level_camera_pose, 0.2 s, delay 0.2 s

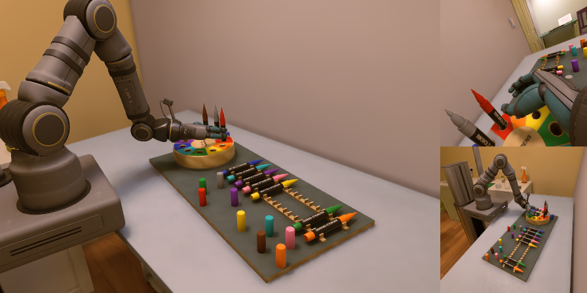R -28 361 940, 71 28 64, 67 1 -74, 26, tips 13 20 104, 18 59 105, 4 58 105. Base. Camera 474, -3 40 92, 100 7 0
R493590485571528564567501426026t500500500i500500500m500500500 B500500500

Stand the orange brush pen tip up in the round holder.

R504586462563559551562501422026t499500500i500501500
